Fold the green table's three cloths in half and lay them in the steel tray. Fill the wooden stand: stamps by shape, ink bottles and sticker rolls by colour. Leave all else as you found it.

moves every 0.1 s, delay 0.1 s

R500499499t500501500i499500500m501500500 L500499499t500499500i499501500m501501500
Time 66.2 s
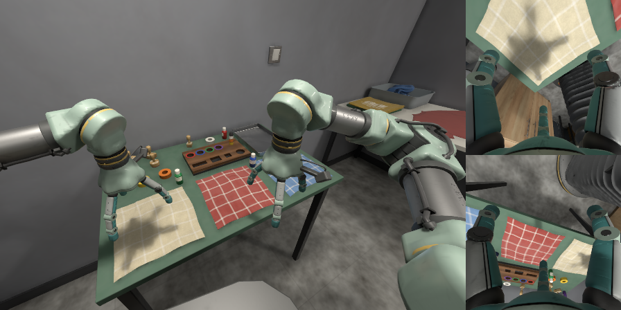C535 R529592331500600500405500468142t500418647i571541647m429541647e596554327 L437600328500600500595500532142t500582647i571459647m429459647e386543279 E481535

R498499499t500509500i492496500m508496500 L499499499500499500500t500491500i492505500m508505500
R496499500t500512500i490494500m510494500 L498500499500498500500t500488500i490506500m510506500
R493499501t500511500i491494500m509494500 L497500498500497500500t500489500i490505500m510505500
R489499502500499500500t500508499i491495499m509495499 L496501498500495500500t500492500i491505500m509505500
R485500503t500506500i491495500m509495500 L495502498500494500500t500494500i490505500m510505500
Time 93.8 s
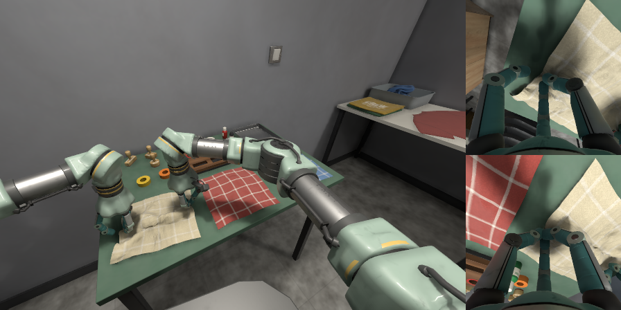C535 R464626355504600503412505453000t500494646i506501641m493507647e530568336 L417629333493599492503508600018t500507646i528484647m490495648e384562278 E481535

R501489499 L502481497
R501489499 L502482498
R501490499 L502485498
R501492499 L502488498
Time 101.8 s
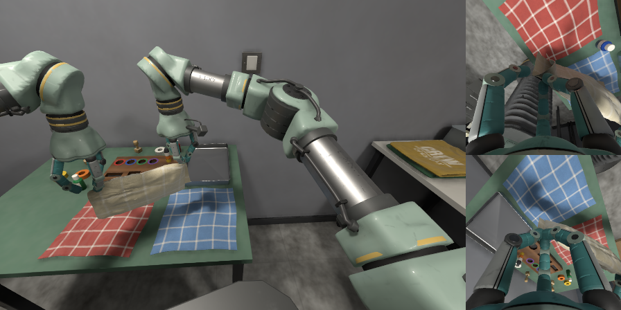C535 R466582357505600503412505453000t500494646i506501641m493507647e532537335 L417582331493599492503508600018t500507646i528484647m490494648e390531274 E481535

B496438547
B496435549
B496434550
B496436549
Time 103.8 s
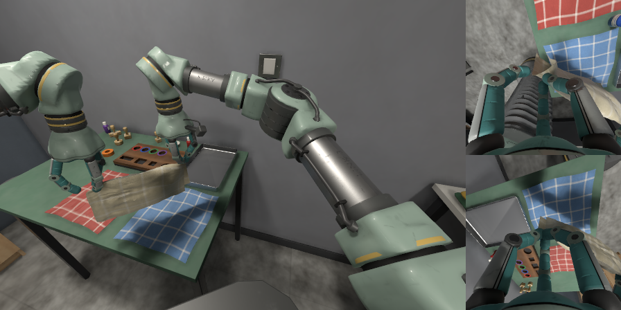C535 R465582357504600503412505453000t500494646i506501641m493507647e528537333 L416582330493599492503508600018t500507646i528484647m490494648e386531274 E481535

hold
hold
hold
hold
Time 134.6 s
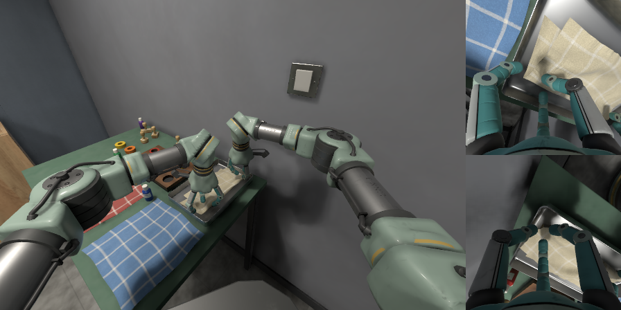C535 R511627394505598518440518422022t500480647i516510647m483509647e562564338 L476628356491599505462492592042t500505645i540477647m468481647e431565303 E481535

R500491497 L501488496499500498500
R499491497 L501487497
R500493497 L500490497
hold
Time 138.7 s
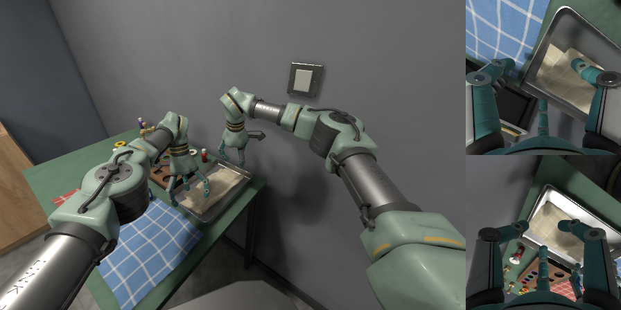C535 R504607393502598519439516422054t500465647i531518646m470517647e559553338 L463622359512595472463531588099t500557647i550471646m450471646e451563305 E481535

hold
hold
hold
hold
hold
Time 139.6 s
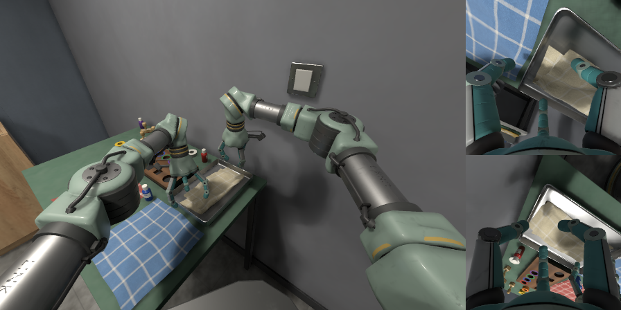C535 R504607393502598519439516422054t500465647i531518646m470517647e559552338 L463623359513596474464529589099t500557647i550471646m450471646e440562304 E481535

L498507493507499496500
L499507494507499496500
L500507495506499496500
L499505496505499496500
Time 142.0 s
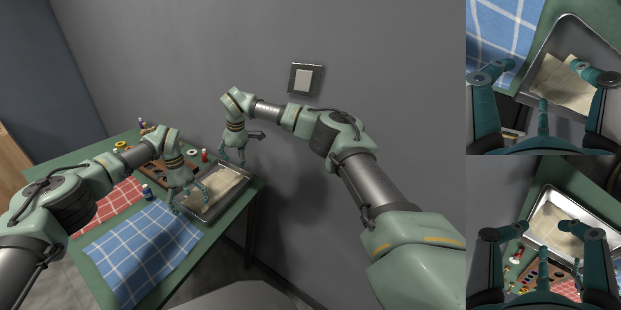C535 R504607393502598519439516422054t500465647i531518646m470517647e559553339 L463629358519597486464521591099t500556647i550471646m450471646e424567302 E481535

L497500494t500503500
L496500493t500503500
L495500492
L495500491
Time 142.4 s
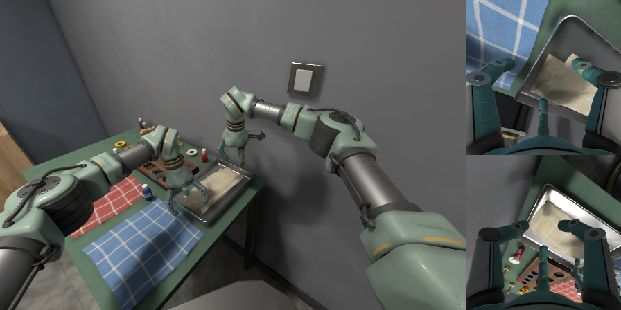C535 R504607393502598519439516422054t500465647i531518646m470517647e559553339 L462629357519597486464521591101t500559647i550471646m450471646e421567301 E481535

L495500491
L495500491t500499500
L495500491
L495500491
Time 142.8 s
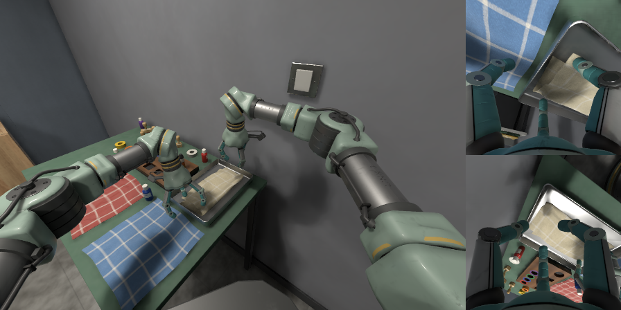C535 R504607393502598519439516422054t500465647i531518646m470517647e559553339 L461629355519597486464520591101t500560646i550471646m450471646e418567300 E481535

L496500491t500499500
L496500492t500499500
L496500492
L497500493t500499500
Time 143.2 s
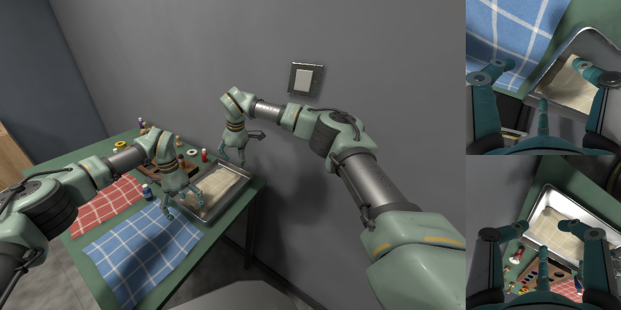C535 R504607393502598519439516422054t500465647i531518646m470517647e559553338 L460629353519597486464521591100t500559646i550471646m450471646e416568299 E481535

L498500494t500499500
hold
L499500497
hold
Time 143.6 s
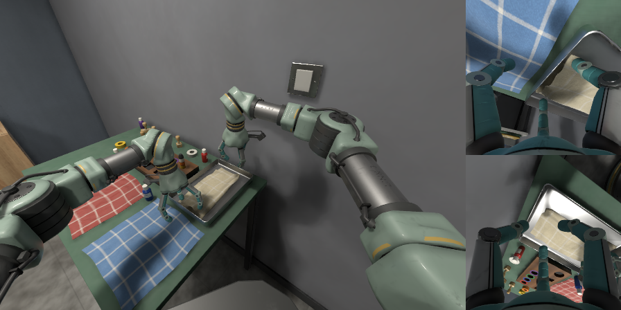C535 R505607393502598519439516422054t500465647i531518646m470517647e559553339 L459629352519597485464521591100t500558646i550471646m450471646e414568298 E481535

Lt500499501
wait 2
R497498496t500494500i505503500m495503499 L499496497t500492500i492504500m508504500
R494497494 L499491497t500488500i489506500m511506500
R489496489m495503500 L499483497i489506500m511506500
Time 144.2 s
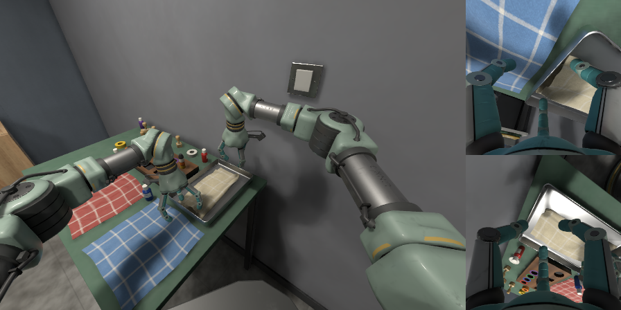C535 R504607392502598519439516422062t500461647i534519646m467519646e559552338 L459628352519597485464521591087t500551647i545474647m456474646e414567298 E481535

R485495485499500500500 L498476496t500494500i491506500m509506500
R479495480 L495473492501500501500t500496500i496503500m504503500
R474496476 L491474487502500503500t500496500i497502500m503502500
R470497473498500500500 L485476479502500504500i497502500m503502500
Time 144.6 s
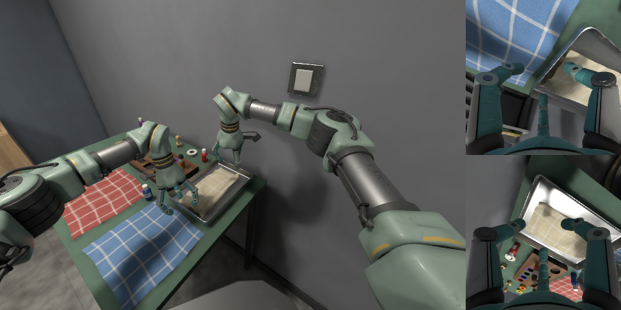C535 R498606387502598518439515422066t500459647i535520646m465521647e556552339 L457621350518597486464520591070t500544647i537479647m463479647e411562297 E481535

R468499472497500500500 L478478471502500505500t500489498i486508497m514508497
R467501472497500500500 L472480464502500505500t500495499i495503499m505503499
R466503472497500500500 L468483458503500506500t500501500i502499500m498498500
R466505473497500500500 L467487456503500506500
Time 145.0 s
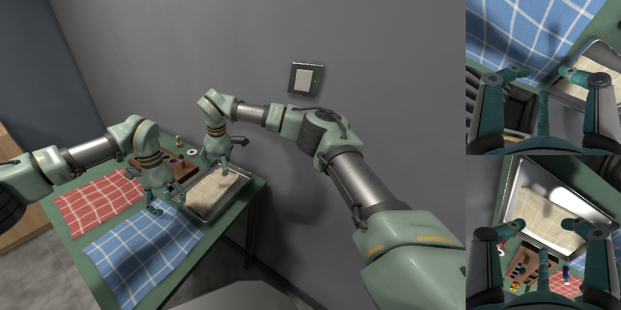C535 R488606379502599515439513422066t500459647i535520646m465521647e551551339 L450615341513598488463516591053t500537646i529483645m471483645e402559293 E481535

R466506473497500500500 L467490456503500506500i505497501m495497501
R467507473497500500500 L468495458502500505500
R468508473497500500500 L470498460501500504500
R469508472497500500500 L471501462501501504500e470504471
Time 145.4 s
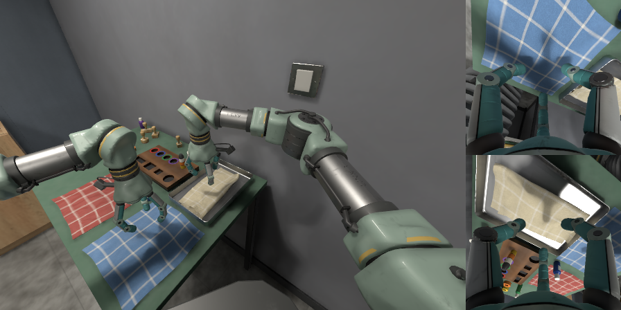C535 R476609369503599511439511421066t500459647i535520646m464521647e541553339 L438612326506600492461509592065t500541647i535480646m465480646e385555280 E481535

R470509472497500500500 L472503463501501504500e472506471
R471511472497500500500 L472505463501500503500e473506469
R472513472497500500500 L472508463501500503500
R473515472497500500500 L473511464501500503500
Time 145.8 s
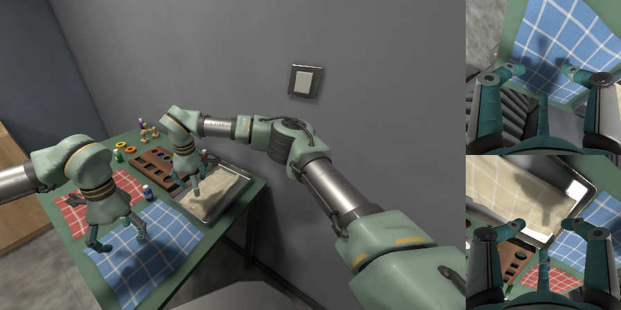C535 R467613362503600508439508421066t500459647i535520646m464521647e534556338 L429615316503600494462507592065t500541647i535480646m465480646e378557272 E481535

R475514473 L475511466501500503500
R479513476498500500500 L478511470501500503500
R483512480498500500500 L482511474501500503500
R488509486 L486509481
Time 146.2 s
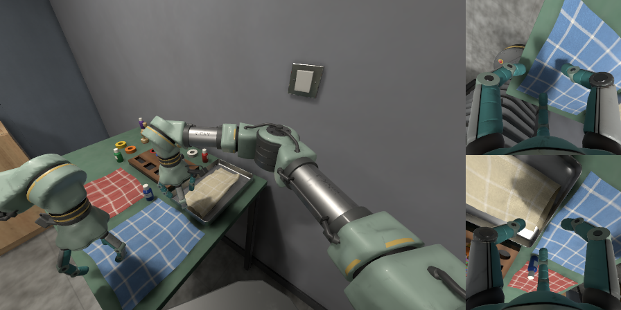C535 R458618353503600505439506421066t500459647i535520646m464521647e525560336 L420619304499600496461504592065t500541647i535480646m465480646e369559259 E481535

R492507490 L491507486
R496503494
L499501496
hold
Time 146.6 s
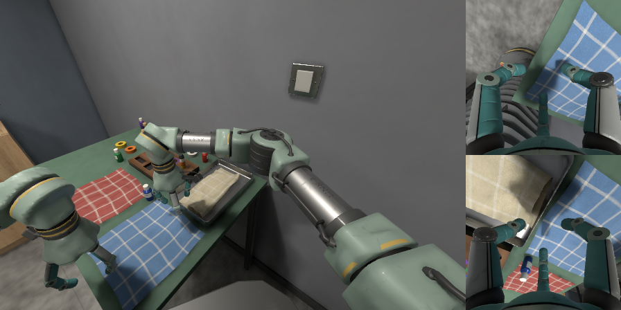C535 R455620350503600504439505421066t500459647i535520646m464521647e523561335 L417621301498600496461503592065t500541647i535480646m465480646e367560255 E481535

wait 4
R503499500 L502498501
hold
hold
L502499500
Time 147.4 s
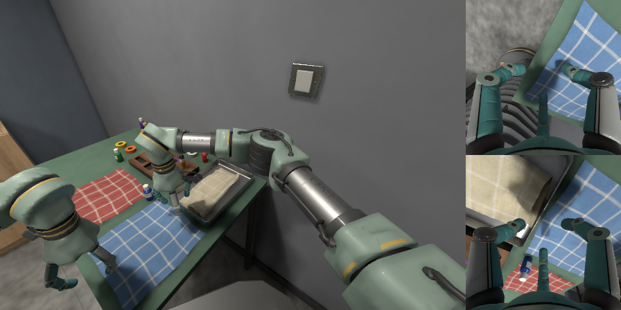C535 R455620350503600504439505421066t500459647i535520646m464521647e523561335 L417621301498600496461503592065t500541647i535480646m465480646e367560256 E481535

hold
hold
Rt500479500
Rt500486501
Rt500478499
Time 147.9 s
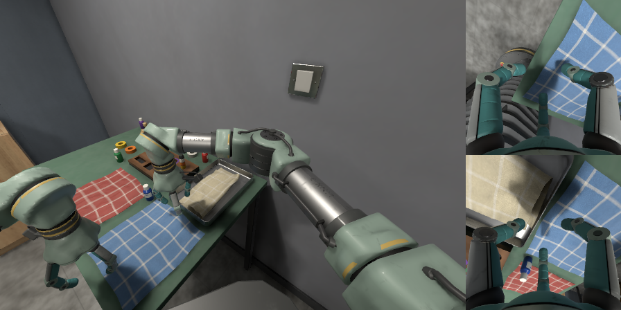C535 R455621350503600504439505421073t500449647i535520646m464521647e523561335 L417621301498600496461503592065t500541647i535480646m465480646e367560256 E481535

Rt500482498
Rt500484498
Rt500488498
Rt500491499
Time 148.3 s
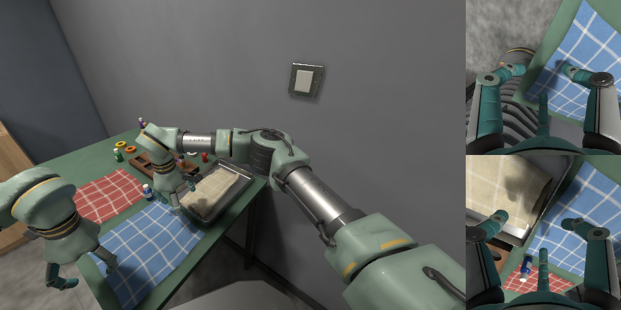C535 R455621350503600504439505421087t500428646i535520646m464521647e523561335 L417621301498600496461503592065t500541647i535480646m465480646e367560256 E481535

Rt500492499
Rt500493499
Rt500493498
Rt500493498
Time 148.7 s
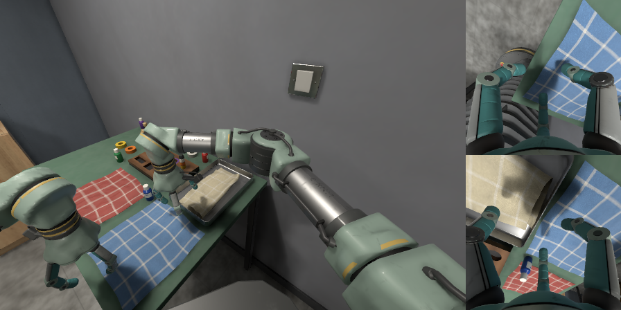C535 R455621350503600504439505421093t500418644i535520646m464521647e523561335 L417621301498600496461503592065t500541647i535480646m465480646e367560256 E481535

Rt500493498
Rt500494498
Rt500494498
R501500499t500494497 L502500500
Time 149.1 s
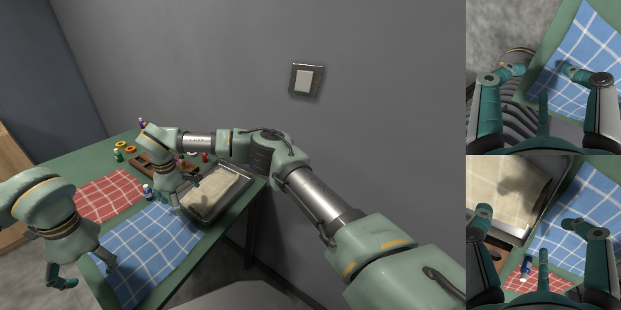C535 R455621350503600504439505421099t500409642i535520646m464521647e523561335 L417621301498600496461503592065t500541647i535480646m465480646e367560256 E481535

R501501498t500494497 L502503500501500501500
R500504497t500494497 L503507501
R499506496t500495498 L504512502
R499508495t500495497 L505515502500500501500
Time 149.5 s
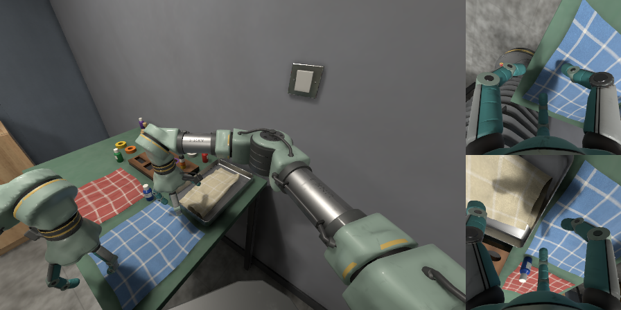C535 R455621350503600504439505421104t500402638i535520646m464521647e523562335 L418622301498600496461503592065t500541647i535480646m465480646e367561256 E481535

R499509494t500496497 L504517502
R499509494t500498498 L503518501
R498509494 L502518500
R498508495 L501516499
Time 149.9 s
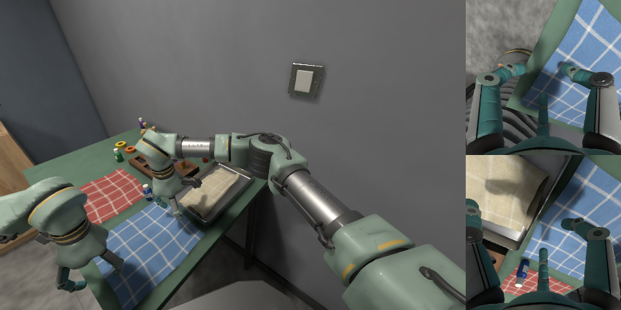C535 R454625348503600504439505421107t500397635i535520646m464521647e522565335 L419629302497600496461502592065t500541647i535480646m465480646e368565258 E481535

R499506496 L501513499
R500504498 L501508499
hold
R501500499
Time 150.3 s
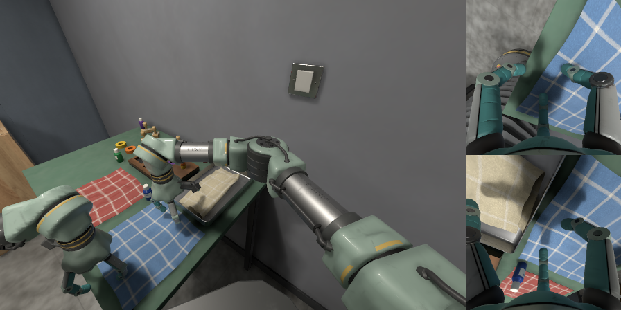C535 R454627347503600504439505421107t500397635i535520646m464521647e522566335 L419633302497600496461502592065t500541647i535480646m465480646e369567258 E481535

hold
Lm499500501
hold
Lt500490500m509505500
Lt500485500m509505501
Lt500485500m509506501
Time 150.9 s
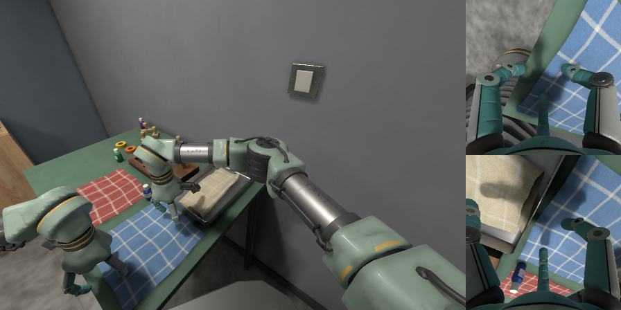C535 R453627347503600504439505421107t500397635i535520646m464521647e522566335 L419633302497600496461502592061t500537647i535480646m466480647e368567258 E481535

Lt500489500m510506500
Lm511507499
Lm512507499
hold
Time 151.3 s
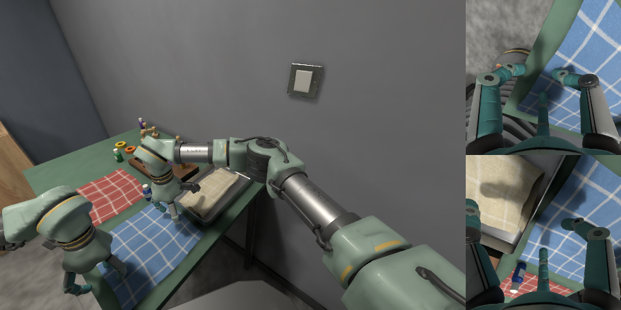C535 R453627347503600504439505421107t500397635i535520646m464521647e521566335 L419633302498600496461503592050t500523647i535480646m470482648e368567258 E481535

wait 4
L498502500501500502500
hold
L498502500502500503500
L498502500502500503500m508506498
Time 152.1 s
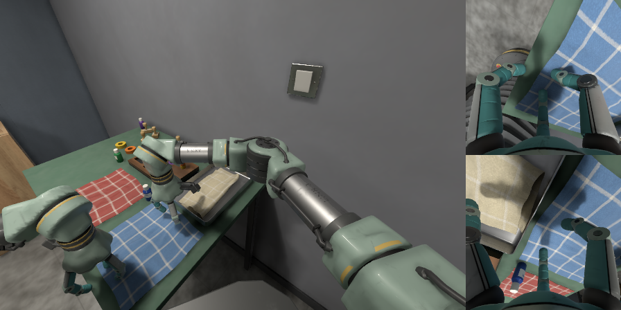C535 R453627347503600504439505421107t500397635i535520646m464521647e521566335 L419633302498600497462502592048t500523647i535480646m472483649e368567258 E481535

L498501501503500503500
L497502501
L497501502
L496501502
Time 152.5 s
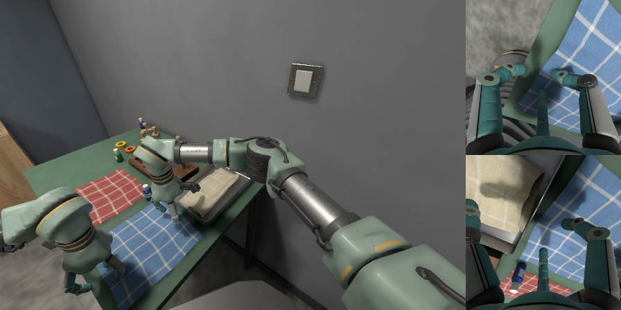C535 R453627347503600504439505421107t500397635i535520646m464521647e521566335 L419633303496600499462500592046t500523647i535480646m474483648e368567258 E481535

L496501502
L495501503
L495501503
L494501504
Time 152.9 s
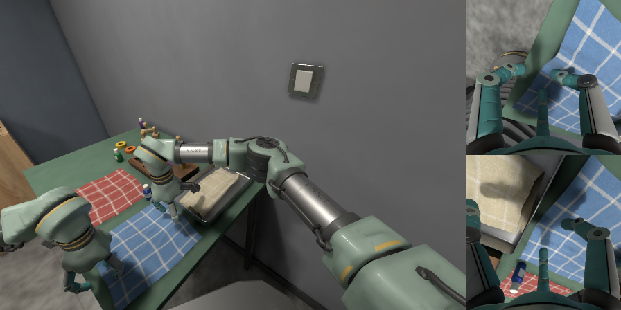C535 R453627347503600504439505421107t500397635i535520646m464521647e521566335 L418633304496600499462499592045t500523647i535480646m476484647e368567258 E481535

L494501504
L493501504
L493501504
L493500504
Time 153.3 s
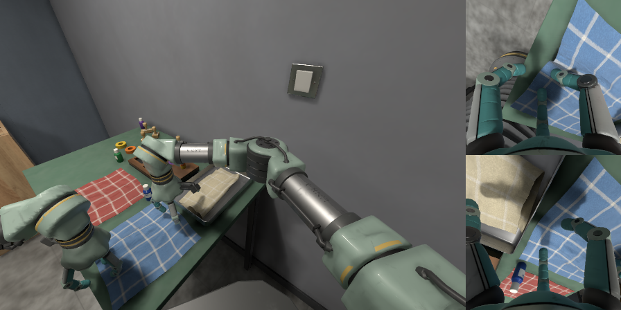C535 R453627347503600504439505421107t500397635i535520646m464521647e521566335 L416633305496600499462499592045t500523647i535480646m477483647e368567257 E481535

L493501504
L494501503
L496500502
hold
